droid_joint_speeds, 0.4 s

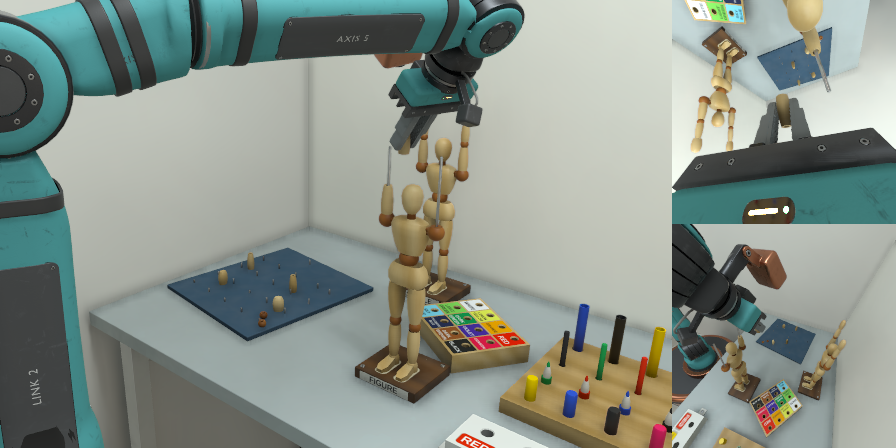R joints 21 -5 94 35 94 -95, 603 -66 354, 14 56 -82, -97 24 0, 17. Camera -200 -627 577, 71 61 -34, 66 -75 2

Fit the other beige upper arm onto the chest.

[0.35, 0.01, -0.21, -0.01, 0.38, -0.18, 1.00]
